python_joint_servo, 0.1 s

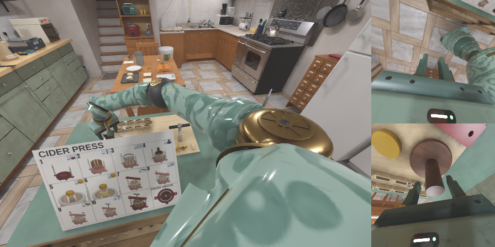R joints 88 23 -109 50 -109 63 20, 672 -252 96, 34 -2 -94, 10 99 2, 64. L joints 122 59 -96 119 153 -122 61, 376 263 350, -1 0 -100, -66 -75 0, 26. Torso joints 395. Base. Head -58 42. Camera 92 -70 589, 40 -63 -67, -84 -54 0
right.servo_j([1.543, 0.408, -1.896, 0.868, -1.902, 1.093, 0.351])
right.gripper.move(0.064)
left.servo_j([2.127, 1.036, -1.684, 2.080, 2.666, -2.130, 1.068])
left.gripper.move(0.026)
torso.move(0.395)
base.move(0.000, 0.000, 0.000)
head.move(-1.004, 0.736)

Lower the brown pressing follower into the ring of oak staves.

right.servo_j([1.543, 0.409, -1.893, 0.864, -1.897, 1.096, 0.343])
right.gripper.move(0.024)
